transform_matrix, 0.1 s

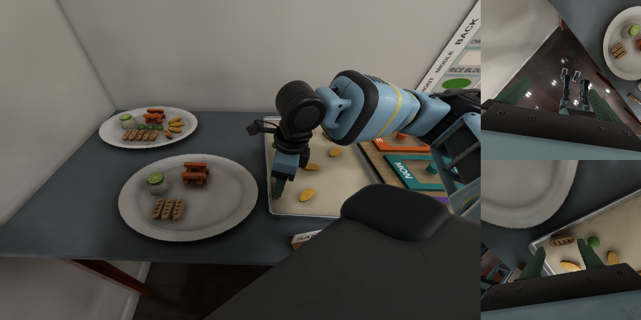R 379 -282 54, 1 0 -100, 66 -75 0, 63. L 373 256 310, -1 0 -100, 0 -100 0, 110. Base. Head -32 45. Camera 186 -43 424, 60 -37 -71, -53 -85 0
right matrix: 0.751 0.661 0.007 0.379 0.661 -0.751 0.002 -0.282 0.006 0.003 -1.000 0.054; gripper: 0.063
left matrix: 1.000 0.002 -0.006 0.373 0.002 -1.000 -0.003 0.256 -0.006 0.003 -1.000 0.310; gripper: 0.110
base: 0.000 0.000 0.000
head: -0.557 0.792

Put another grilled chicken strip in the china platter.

right matrix: 0.768 0.641 0.002 0.381 0.641 -0.768 -0.006 -0.283 -0.002 0.006 -1.000 0.033
left matrix: 1.000 0.002 -0.006 0.374 0.002 -1.000 -0.003 0.256 -0.006 0.003 -1.000 0.310
head: -0.555 0.793
